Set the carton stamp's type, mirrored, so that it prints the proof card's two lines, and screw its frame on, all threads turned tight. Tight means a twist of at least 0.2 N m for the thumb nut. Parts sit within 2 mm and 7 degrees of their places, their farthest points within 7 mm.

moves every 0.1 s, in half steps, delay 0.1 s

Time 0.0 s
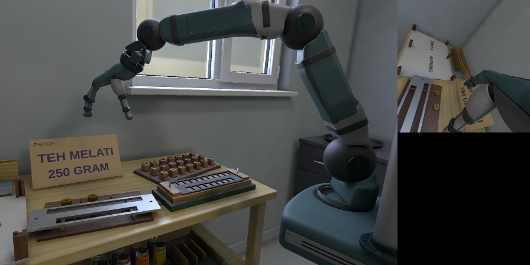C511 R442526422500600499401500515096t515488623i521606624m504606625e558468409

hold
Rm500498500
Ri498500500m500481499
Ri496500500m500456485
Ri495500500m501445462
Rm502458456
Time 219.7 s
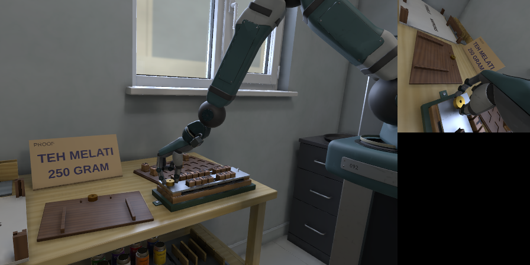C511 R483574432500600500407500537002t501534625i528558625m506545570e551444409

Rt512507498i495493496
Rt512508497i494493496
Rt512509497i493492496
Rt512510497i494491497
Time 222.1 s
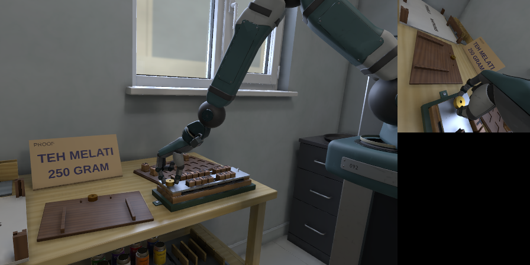C511 R483574432500600500407500537009t506529624i522562625m506545570e551445409

Rt510512497i498490497
Rt504500500i497501500
Rt502497500i499504500
Rt500496500i499505500
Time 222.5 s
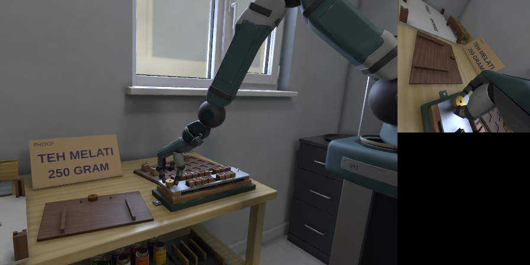C511 R483574432500600500407500537012t514527625i516564625m506545570e551445409

Rt497497500i503503500
Rt491500500i509500500
Rt486505500i514495500
Rt486508500i513492500
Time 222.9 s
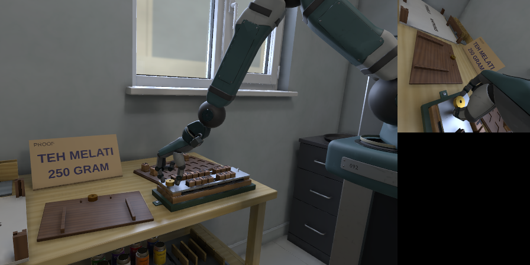C511 R483574432500600500407500537018t511524625i519568625m506545570e551445409

Rt493509499i507492499
Rt502510499i499491498
Rt508512499i494489497
Rt509511499i493489497
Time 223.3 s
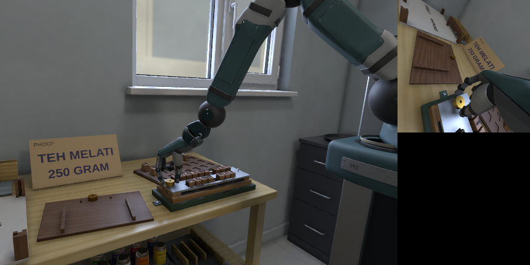C511 R483574432500600500407500537003t499533624i531559625m506545570e551445409

Rt510507500i495492498
Rt510506499i495493497
Rt511506499i495493497
Rt512507498i494493497
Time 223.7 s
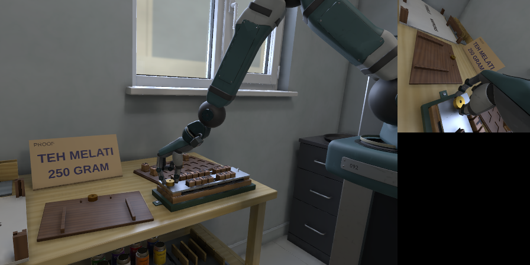C511 R483574432500600500407500537004t502533625i527559625m506545570e551445409

Rt512508497i493493496
Rt513509497i494492496
Rt512511497i495491496
Rt510512497i496490497
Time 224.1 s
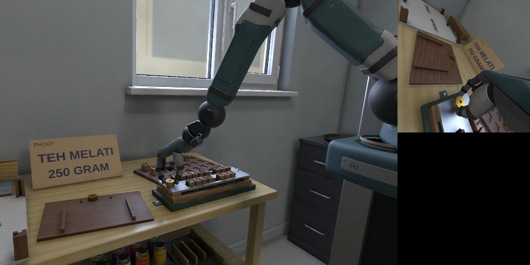C511 R483574432500600500407500537010t507529624i521563625m506545570e551445409

Rt509513497
Rt504498500i498502500
Rt502495500i500505500
Rt499496500i502504500
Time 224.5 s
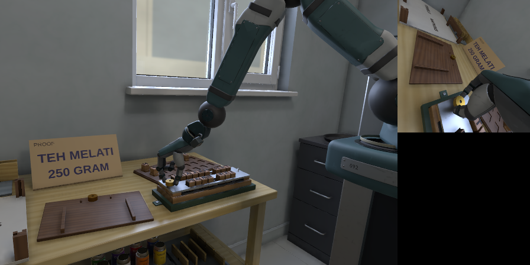C511 R483574432500600500407500537012t514527625i515565625m506545570e551445409

Rt493499500i507502500
Rt487503500i512497500
Rt485507500i514493500
Rt490508499i510492499
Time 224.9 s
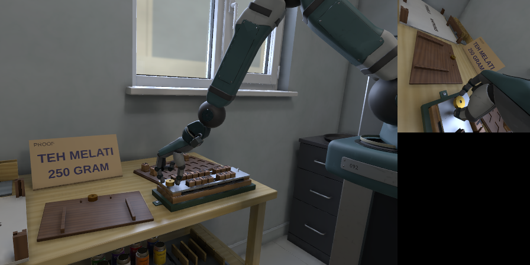C511 R483574432500600500407500537017t508524625i522568625m506545570e551445409

Rt498510499i502491499
Rt506511499i495489498
Rt510512499i493488497
Rt510507500i494492498
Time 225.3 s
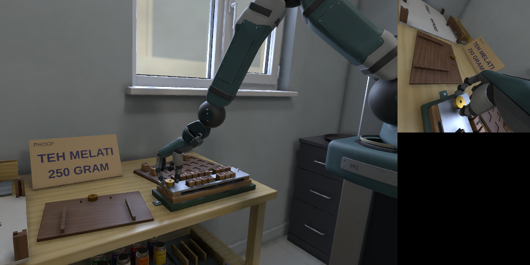C511 R483574432500600500407500537002t500534624i530558625m506545570e551445409

Rt510507499i495493497
Rt511507499i495493497
Rt511507498i494493496
Rt512508498i493493497
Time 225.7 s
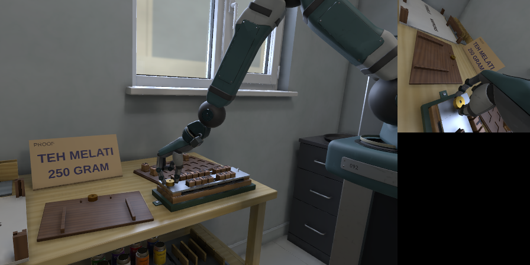C511 R483574432500600500407500537005t503532625i527559625m506545570e551445409

Rt512509497i493492496
Rt512510497i494491497
Rt512511497
Ri498489497
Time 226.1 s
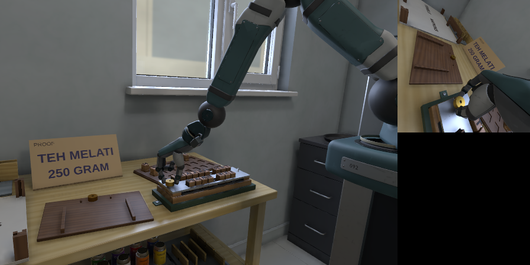C511 R483574432500600500407500537010t508528625i519563625m506545570e551445409

Rt504499500i498501500
Rt501496499i498504499
Rt500496499i500505499
Rt496498500i504503500
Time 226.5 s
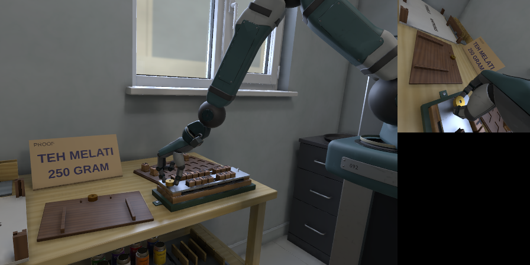C511 R483574432500600500407500537015t514525624i515566625m506545570e551445409

Rt489501500i510499500
Rt485506500i514494500
Rt487508500i513492500
Rt495509500i506492500
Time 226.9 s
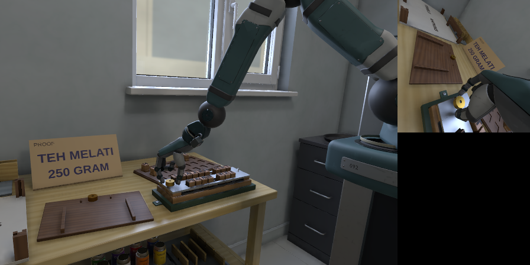C511 R483574432500600500407500537013t502527624i528565625m506545570e551445409

Rt504510500i498490499
Rt509512499i493488497
Rt511508499
Ri495493497
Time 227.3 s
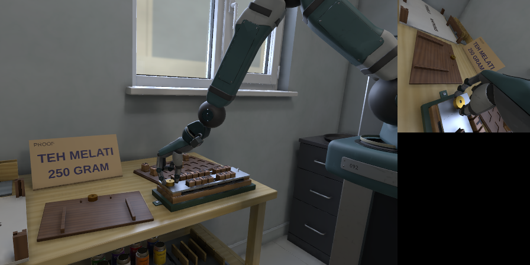C511 R483574432500600500407500537002t500534625i530557625m506545570e551445409

Rt510507499i494493497
Rt511507499i494493497
R500500500t512507498i494493496
Rt512508497i493492496
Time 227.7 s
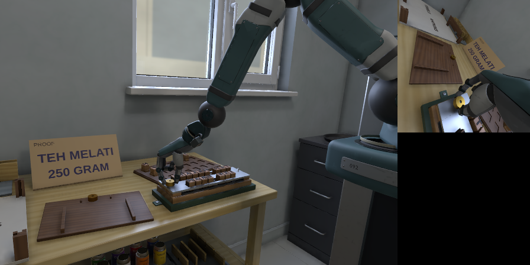C511 R483574432500600500407500537005t503532625i526560625m506545570e551445409

Rt513509497
Rt512511497i495491497
Ri496490497
Rt504500500i496501500
